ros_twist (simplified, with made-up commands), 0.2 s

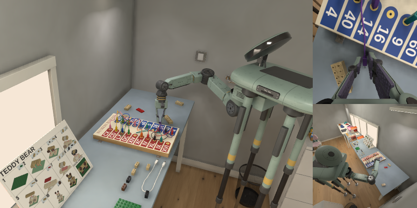R 610 301 817, -19 12 -97, 54 84 0, 19. Base. Camera -531 1322 1749, 67 -57 -47, -62 -78 7

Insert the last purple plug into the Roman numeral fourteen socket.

twist: {linear: {x: -0.001, y: 0.002, z: 0.000}, angular: {x: 0.00, y: 0.00, z: -0.02}}
gripper: {position: 0.027}
cmd_vel: {linear: {x: 0.000, y: 0.000}, angular: {z: 0.00}}
